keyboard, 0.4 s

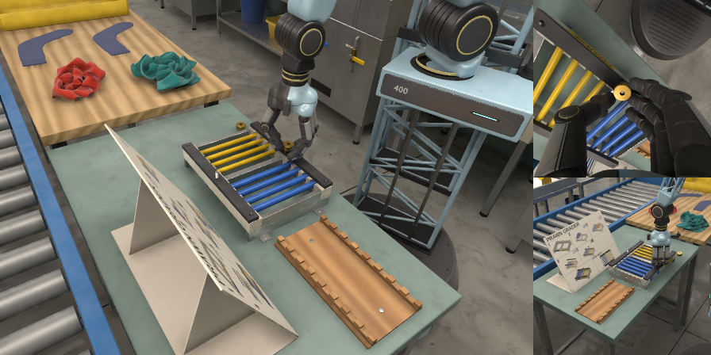R 84 559 816, 0 100 0, 96 0 -29, 18, tips 0 -23 176, 30 20 178, 0 19 179, -30 17 178. Base. Camera 1415, 3 63 77, 100 -5 0

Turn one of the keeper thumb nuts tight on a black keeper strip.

> x16 thumb 0 11 -5 index 0 -5 -3 middle 0 -5 -3 ring 0 -6 -3
